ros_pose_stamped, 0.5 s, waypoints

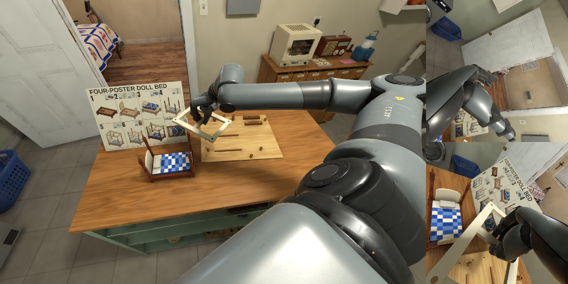R 544 -265 226, 1 -1 -100, 91 41 0, 11, tips 17 33 123, 25 61 124, 6 60 124, -14 42 56. L 431 153 630, 68 -73 13, -71 -59 38, 96, tips 17 13 122, 29 -106 123, 6 -107 125, -18 -107 121. Base. Head -33 50. Camera 115 -42 661, 54 -35 -76, -54 -84 0
right_pose: {position: {x: 0.5435, y: -0.2648, z: 0.2261}, orientation: {x: 0.543, y: 0.840, z: -0.001, w: 0.004}}
right_gripper: {position: 0.0107}
right_thumb: {thumb_x: 0.0166, thumb_y: 0.0331, thumb_z: 0.1233}
right_index: {index_x: 0.0247, index_y: 0.0607, index_z: 0.1243}
right_middle: {middle_x: 0.0056, middle_y: 0.0599, middle_z: 0.1244}
right_ring: {ring_x: -0.0135, ring_y: 0.0424, ring_z: 0.0561}
left_pose: {position: {x: 0.4305, y: 0.1529, z: 0.6303}, orientation: {x: 0.645, y: -0.139, z: 0.616, w: 0.431}}
left_gripper: {position: 0.0960}
left_thumb: {thumb_x: 0.0168, thumb_y: 0.0126, thumb_z: 0.1220}
left_index: {index_x: 0.0291, index_y: -0.1060, index_z: 0.1235}
left_middle: {middle_x: 0.0056, middle_y: -0.1069, middle_z: 0.1246}
left_ring: {ring_x: -0.0180, ring_y: -0.1070, ring_z: 0.1210}
base: {forward: 0.0000, left: 0.0000, turn_left: 0.000}
head: {pan: -0.572, tilt: 0.868}

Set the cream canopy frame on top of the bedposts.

right_pose: {position: {x: 0.5512, y: -0.1493, z: 0.2551}, orientation: {x: 0.310, y: 0.951, z: -0.001, w: 0.005}}
right_gripper: {position: 0.0000}
right_thumb: {thumb_x: 0.0185, thumb_y: 0.0508, thumb_z: 0.1178}
right_index: {index_x: 0.0237, index_y: 0.0525, index_z: 0.1217}
right_middle: {middle_x: 0.0056, middle_y: 0.0512, middle_z: 0.1212}
right_ring: {ring_x: -0.0134, ring_y: 0.0425, ring_z: 0.0560}
left_pose: {position: {x: 0.4308, y: 0.1531, z: 0.6302}, orientation: {x: 0.645, y: -0.139, z: 0.616, w: 0.431}}
head: {pan: -0.569, tilt: 0.868}
